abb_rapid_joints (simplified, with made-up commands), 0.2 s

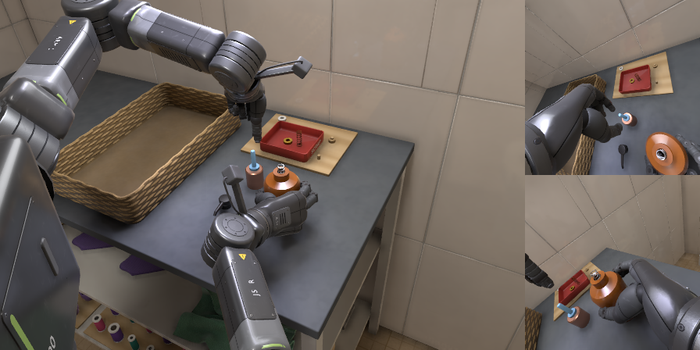R joints 57 -9 -89 84 -11 -55 146, 421 319 893, 15 90 -42, 99 -16 0, 64, tips 16 8 124, 24 87 125, 6 88 125, -10 43 56, -22 42 51. L joints 127 69 -123 121 69 -104 123, 400 411 986, 1 0 -100, -23 -97 0, 15, tips 15 -26 124, 15 -68 125, 6 -43 72, -10 -40 65, -21 -39 59. Torso joints 271. Base. Camera 261 -326 1472, 15 77 -63, 97 -24 -7
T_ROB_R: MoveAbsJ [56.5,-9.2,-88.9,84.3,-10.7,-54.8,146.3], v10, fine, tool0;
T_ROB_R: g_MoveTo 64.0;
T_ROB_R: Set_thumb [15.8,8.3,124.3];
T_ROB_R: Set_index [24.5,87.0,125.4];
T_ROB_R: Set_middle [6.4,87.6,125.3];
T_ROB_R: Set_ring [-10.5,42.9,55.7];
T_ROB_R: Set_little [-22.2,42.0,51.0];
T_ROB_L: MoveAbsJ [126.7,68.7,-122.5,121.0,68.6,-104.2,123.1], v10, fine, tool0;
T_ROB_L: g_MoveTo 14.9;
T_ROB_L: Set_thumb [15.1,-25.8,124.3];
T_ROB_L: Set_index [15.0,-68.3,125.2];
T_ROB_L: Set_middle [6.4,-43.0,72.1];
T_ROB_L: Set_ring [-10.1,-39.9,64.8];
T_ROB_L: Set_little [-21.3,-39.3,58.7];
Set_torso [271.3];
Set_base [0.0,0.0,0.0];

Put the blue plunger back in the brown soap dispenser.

T_ROB_R: MoveAbsJ [56.4,-9.2,-88.9,84.3,-10.8,-54.7,146.5], v10, fine, tool0;
T_ROB_R: g_MoveTo 49.2;
T_ROB_R: Set_thumb [17.8,56.2,110.3];
T_ROB_R: Set_index [22.1,62.8,122.4];
T_ROB_R: Set_middle [5.7,61.7,119.4];
T_ROB_R: Set_ring [-10.7,43.1,55.2];
T_ROB_R: Set_little [-21.5,41.1,50.7];
T_ROB_L: MoveAbsJ [124.5,73.0,-124.2,120.6,63.9,-101.8,120.5], v200, fine, tool0;
T_ROB_L: g_MoveTo 14.7;
T_ROB_L: Set_index [14.9,-67.9,125.1];
T_ROB_L: Set_middle [6.3,-43.4,74.1];
T_ROB_L: Set_ring [-10.1,-39.9,65.9];
T_ROB_L: Set_little [-20.7,-39.2,59.4];
Set_base [-0.1,0.0,0.0];
